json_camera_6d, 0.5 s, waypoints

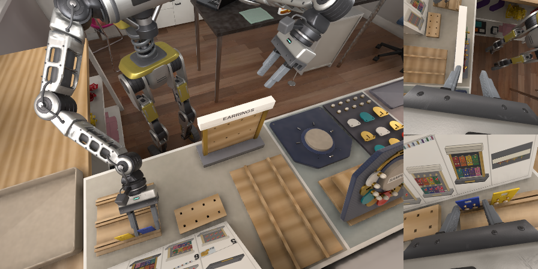R -168 288 576, 24 97 8, -96 25 -14, 52. L 186 -166 542, -46 57 68, -21 -81 55, 45. Base. Camera 1491, -3 -55 -83
{"right": {"position": [-0.168, 0.288, 0.576], "rotation": [0.151, 0.043, -0.988, -0.959, 0.250, -0.135], "gripper": 0.052}, "left": {"position": [0.186, -0.166, 0.542], "rotation": [-0.861, -0.113, -0.495, -0.208, -0.811, 0.546], "gripper": 0.045}, "base": [0.000, 0.000, 0.000]}

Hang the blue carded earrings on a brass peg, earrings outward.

{"right": {"position": [-0.169, 0.289, 0.577], "rotation": [0.152, 0.036, -0.988, -0.959, 0.247, -0.139], "gripper": 0.039}, "left": {"position": [0.186, -0.166, 0.542], "rotation": [-0.861, -0.113, -0.496, -0.208, -0.811, 0.546], "gripper": 0.045}, "base": [0.000, 0.000, 0.000]}
